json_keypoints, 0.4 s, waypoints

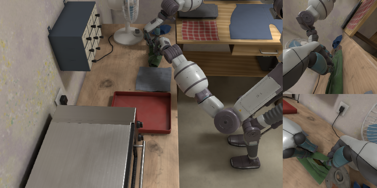R 747 -271 871, -2 10 -100, 98 20 0, 0, tips 21 46 154, 30 63 155, 6 61 155. L 712 -183 872, 48 -38 -79, 0 90 -43, 0, tips 20 -44 154, 29 -60 154, 7 -56 152. Base. Camera 677 1075 1855, 8 -67 -74, -100 -7 -4
{"right": {"points": [750.0, -282.4, 990.9, 737.6, -272.9, 871.5, 757.2, -268.9, 871.4], "thumb": [20.9, 45.7, 154.2], "index": [30.0, 63.4, 155.2], "middle": [6.0, 60.9, 154.8]}, "left": {"points": [654.1, -137.2, 967.2, 712.1, -173.6, 868.1, 712.1, -191.6, 876.8], "thumb": [20.3, -43.6, 154.4], "index": [29.2, -60.2, 153.9], "middle": [6.6, -56.4, 152.4]}, "base": [0.0, 0.0, 0.000]}

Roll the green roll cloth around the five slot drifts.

{"right": {"points": [750.1, -282.3, 991.1, 737.8, -272.8, 871.7, 757.4, -268.8, 871.7], "thumb": [23.8, 73.8, 144.0], "index": [28.9, 44.8, 147.3], "middle": [6.9, 52.6, 150.6]}, "left": {"points": [654.2, -137.1, 967.1, 712.2, -173.6, 868.1, 712.1, -191.6, 876.7], "thumb": [24.4, -73.3, 143.6], "index": [28.8, -45.5, 147.5], "middle": [6.8, -53.0, 150.5]}, "base": [0.1, 0.0, 0.000]}
